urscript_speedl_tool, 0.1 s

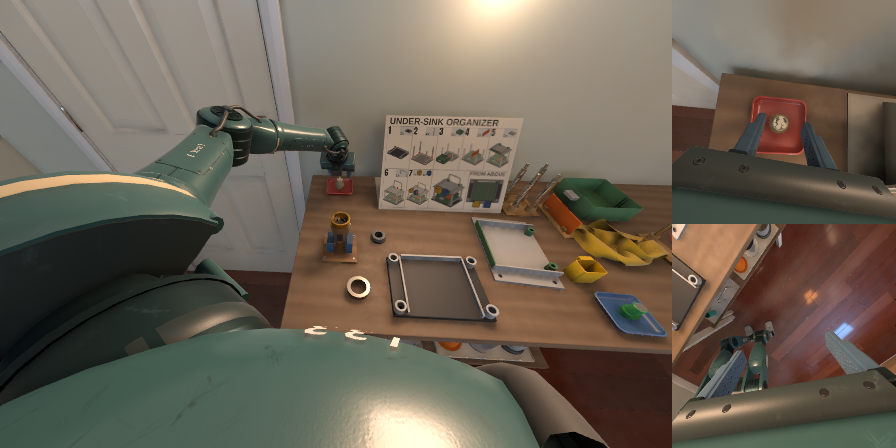R 462 249 -72, 0 100 0, 79 0 -62, 110. L 16 471 694, 9 85 52, 99 -1 -16, 50. Base. Head 38 47. Camera 545, 0 73 68, 100 0 0

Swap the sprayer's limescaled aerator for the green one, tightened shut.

speedl(in_tool([0.000, 0.000, 0.000, 0.00, 0.00, 0.00]), a=5) # right
rq_move(0) # right
speedl(in_tool([-0.056, 0.117, -0.205, -0.01, -0.04, -0.01]), a=5) # left
rq_move(140) # left
set_base([0.000, 0.000, 0.00])
set_head([0.00, 0.00])
